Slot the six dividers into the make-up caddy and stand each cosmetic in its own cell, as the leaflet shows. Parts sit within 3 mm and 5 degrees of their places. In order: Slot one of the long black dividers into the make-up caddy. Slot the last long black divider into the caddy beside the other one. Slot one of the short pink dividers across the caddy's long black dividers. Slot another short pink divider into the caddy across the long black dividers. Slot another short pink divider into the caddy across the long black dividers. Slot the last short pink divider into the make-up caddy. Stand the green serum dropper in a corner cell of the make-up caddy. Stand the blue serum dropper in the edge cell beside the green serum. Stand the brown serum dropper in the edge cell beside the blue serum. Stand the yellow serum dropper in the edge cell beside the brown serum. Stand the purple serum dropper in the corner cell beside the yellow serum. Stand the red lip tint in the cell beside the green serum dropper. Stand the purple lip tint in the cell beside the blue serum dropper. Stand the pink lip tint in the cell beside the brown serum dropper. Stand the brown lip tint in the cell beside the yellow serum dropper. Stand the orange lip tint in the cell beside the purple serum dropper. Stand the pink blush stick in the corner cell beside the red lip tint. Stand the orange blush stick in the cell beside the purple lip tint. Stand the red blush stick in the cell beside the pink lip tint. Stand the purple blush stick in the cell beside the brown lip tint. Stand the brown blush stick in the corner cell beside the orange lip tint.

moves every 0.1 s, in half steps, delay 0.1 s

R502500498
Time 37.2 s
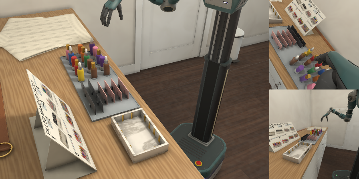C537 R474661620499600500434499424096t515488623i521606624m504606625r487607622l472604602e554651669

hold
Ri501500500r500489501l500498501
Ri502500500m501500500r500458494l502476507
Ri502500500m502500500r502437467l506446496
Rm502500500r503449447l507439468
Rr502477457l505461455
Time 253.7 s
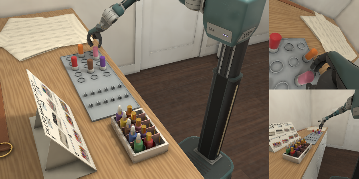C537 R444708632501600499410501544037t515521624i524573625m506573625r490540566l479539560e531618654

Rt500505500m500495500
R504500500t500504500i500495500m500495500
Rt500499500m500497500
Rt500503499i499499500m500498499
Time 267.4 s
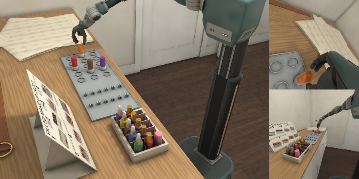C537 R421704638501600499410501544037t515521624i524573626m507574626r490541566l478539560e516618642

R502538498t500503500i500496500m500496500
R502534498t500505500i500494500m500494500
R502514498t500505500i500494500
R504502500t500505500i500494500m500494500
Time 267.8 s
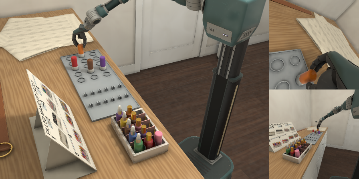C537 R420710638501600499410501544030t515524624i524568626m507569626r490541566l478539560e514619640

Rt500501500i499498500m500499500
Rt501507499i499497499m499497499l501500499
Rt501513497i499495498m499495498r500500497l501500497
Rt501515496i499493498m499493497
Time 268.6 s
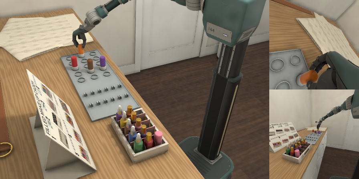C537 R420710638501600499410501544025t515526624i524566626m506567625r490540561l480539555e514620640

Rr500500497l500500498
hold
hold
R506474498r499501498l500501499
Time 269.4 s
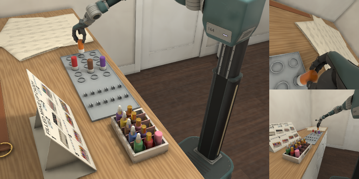C537 R422697635501600499410501544025t515526624i524566626m506567625r490541557l478541552e519616645

R547430425
R553450411r500502499l500501499
R558464405
R560478401
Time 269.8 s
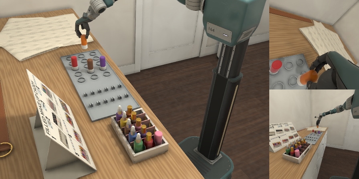C537 R432685619500600500410500544025t515526624i524566626m506567625r490543556l478542551e524615649

R562486399
R562494399
R562496399
R562498399
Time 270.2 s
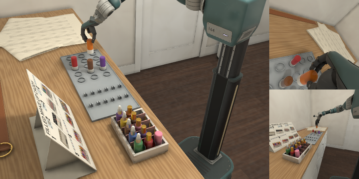C537 R443683599500600500410500544025t515526624i524566626m506567625r490543556l478542550e522615647

R562498399
R562500399
R562500399
R562498399500500500500e453506451
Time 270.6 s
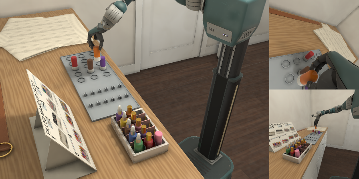C537 R455683578501600500410501544025t515526624i524566626m506567625r490543556l478542550e514617640

R562498401e451502445
R562498399
R562500399
R562498399
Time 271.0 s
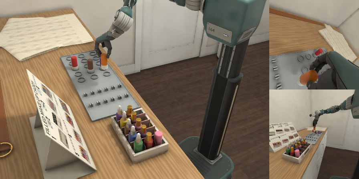C537 R467684558500600500410501544025t515526624i524566626m506567625r490543556l478542550e504618627

R562498401
R562498401e458506403
R564500401
R562498399
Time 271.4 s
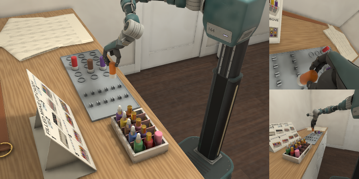C537 R479683538501600500410501544025t515526624i524566626m506567625r490543556l478542550e495620608

R562500399
R562500401e484500384
R562498401e490476378
R562498401e498454372
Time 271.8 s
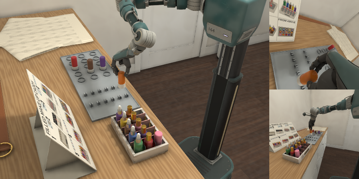C537 R491684518501600500410501544025t515526624i524566626m506567625r490543556l478542550e491620584

R562498401
R562496401
R562498401
R562500401
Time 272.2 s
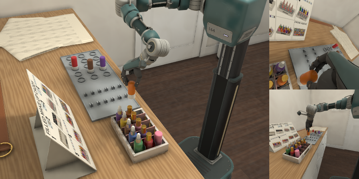C537 R502684498501600500410501544025t515526624i524566626m506567625r490543556l478542550e493618560

R562500401
R562502401
R562506403
R562518405
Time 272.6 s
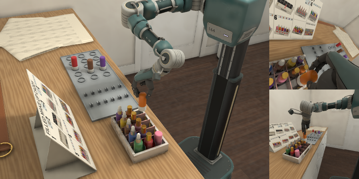C537 R514684477502600501410501544025t515526624i524566626m506567625r490543556l478542550e502622539

R557530411e570444397
R543546435
R523546460
R512540488
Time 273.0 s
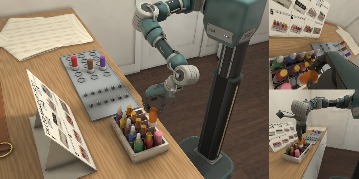C537 R523693463501600501410501544025t515526624i524566626m506567625r490543556l478542550e514618523

hold
R500502502
hold
hold
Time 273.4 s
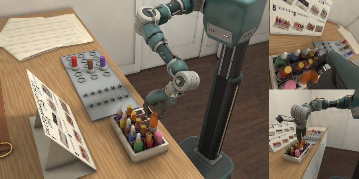C537 R523695463502600500410501544025t515526624i524566626m506567625r490543556l478542550e514620523

hold
hold
R500498502
hold
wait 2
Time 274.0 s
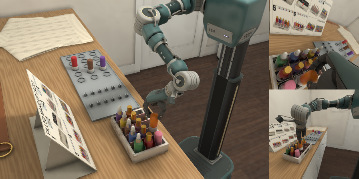C537 R523695463502600500410501544025t515526624i524566626m506567625r490543556l478542550e514620523

R504502500t500515496i498491497
R504506500498498502500
R502512500
R502518502
R502528500
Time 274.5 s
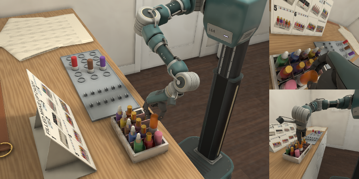C537 R523697463501600499410501543025t514526624i524566625m506567625r490543556l478542550e514621523

R502538500
R502546500e506546502
R502546502e506560506
R502540502e506554508
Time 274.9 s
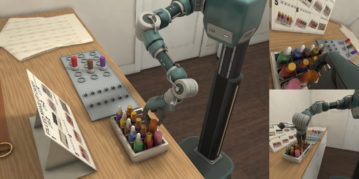C537 R523706463501600500410501543025t514526624i524566625m506567625r490543556l478542550e515629523

R500528502e506536504
R502518500
R502512500
hold
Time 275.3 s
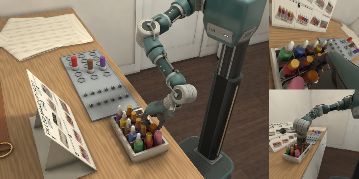C537 R522711463501600499410501543025t514526624i524566625m506567625r490543556l478542550e516634524

hold
R504502502t503515496
hold
hold
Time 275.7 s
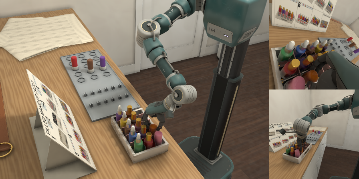C537 R523711463501600499410501543025t514526624i524566625m506567625r490543556l478542550e516634524

Rt501507498i499495499m500496499
Rt499500500i500499500m500500501
Rt499499500i500501500m500501500
Rt499499500i500502500m500502500
Rt500498500i500502500m500503500
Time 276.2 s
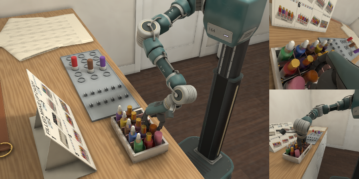C537 R523711463501600499410501543029t514524624i524567625m506568626r490543556l478542550e516634524

Rt500498500i500503500m500503500
Rt501496500i500504500m500504500r500498504l500499503
Rt501498500
Rr500498507l501498506
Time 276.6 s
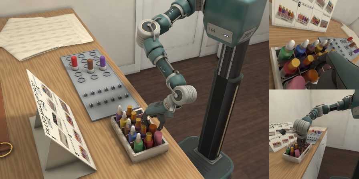C537 R523711463501600499410501543035t514521624i524571625m506572626r490542558l478541552e516634524

Ri500501500r500500504l501499503
Rr500500504l501498503
Rl501499503
Rr500500502
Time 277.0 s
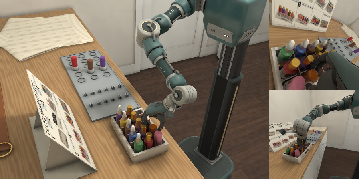C537 R523711463501600499410501543037t515521624i524573625m506573626r490541564l479539557e516634524

Rr500500502l500500502
hold
R502494500r500499501
R502470500
R498444504
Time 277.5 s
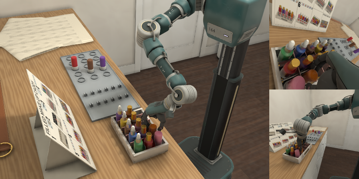C537 R523709463501600499410501543037t515521624i524573625m506573626r490540566l479539559e516633524

R482434528
R461442553
R443464575e439466569
R435484585
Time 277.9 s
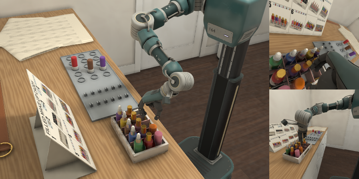C537 R516698472501600499410501543037t515521624i524573625m506573626r490540566l479539559e506626533

R433496591
R433500591
R433500591e459484591
R433498589e464482593
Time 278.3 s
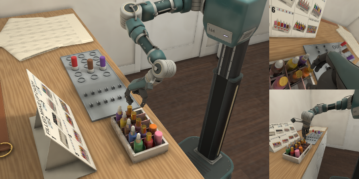C537 R502698490501600499410501543037t515521624i524573625m506573626r490540566l479539559e496623552

R435498589e470482596
R435500591502502500500e476486598
R433498591e482484600
R433498589e488486602
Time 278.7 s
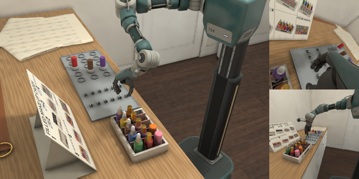C537 R488698509501600499410501543037t515521624i524573625m506573626r490540566l479539559e491620572

R433498589e494486602
R435500591e500486600
R433498591
R433498589
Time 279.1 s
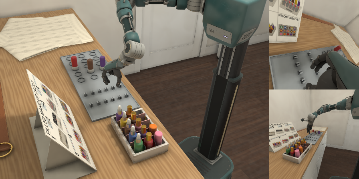C537 R474698527501600499410501543037t515521624i524573625m506573626r490540566l479539559e491617592

R433498589
R435498591e521490584
R435498591e523488576
R433498589
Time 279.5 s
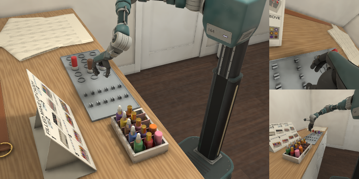C537 R460697545501600499410501544037t515521624i524573625m506573626r490540566l479539559e495615610

R433500591
R433498591500500500500
R435498591
R435496589
